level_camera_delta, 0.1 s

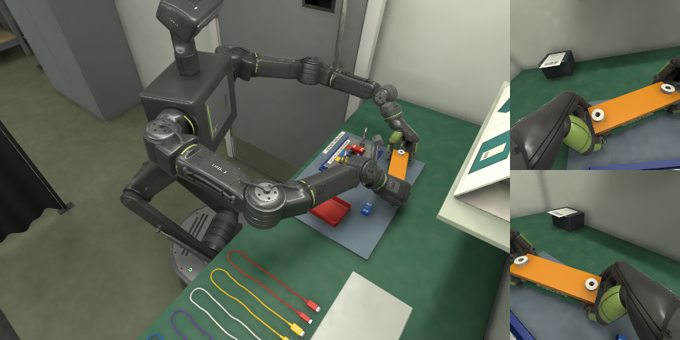R 391 769 630, 20 88 43, 91 0 -42, 24, tips 14 19 124, 15 71 125, 6 45 62, -10 42 56, -22 41 51. L 459 770 779, -20 89 -42, -91 -1 42, 24, tips 14 -19 124, 15 -70 126, 7 -45 62, -10 -43 56, -22 -42 51. Base. Camera 804, -3 72 70, 100 4 0

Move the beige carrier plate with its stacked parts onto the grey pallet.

R500502500500500500485t501514498i502486497m500499500r500500500l501499500 L500502500500500500485t502486497i502514497m500501501r500500500l501501500 B500500500
